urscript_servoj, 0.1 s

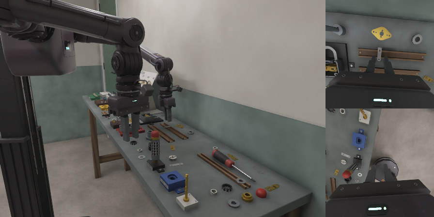R joints 98 80 -109 117 -80 -3 -3, 382 -360 171, 0 0 -100, -77 -64 0, 23. L joints 83 24 -112 72 -63 -4 -20, 560 150 56, 9 3 -100, 34 -94 0, 23. Torso joints 851. Base. Camera 409 -974 411, 10 96 -26, 99 -11 -1
servoj([1.7180, 1.3879, -1.8944, 2.0388, -1.3942, -0.0601, -0.0550]) # right
rq_move(203) # right
servoj([1.4532, 0.4144, -1.9512, 1.2570, -1.0926, -0.0628, -0.3571]) # left
rq_move(203) # left
set_torso([0.851])
set_base([0.000, 0.000, 0.0000])

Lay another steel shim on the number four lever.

servoj([1.4461, 0.4110, -1.9540, 1.2469, -1.0855, -0.0632, -0.3623]) # left
set_base([0.000, 0.000, 0.0001])
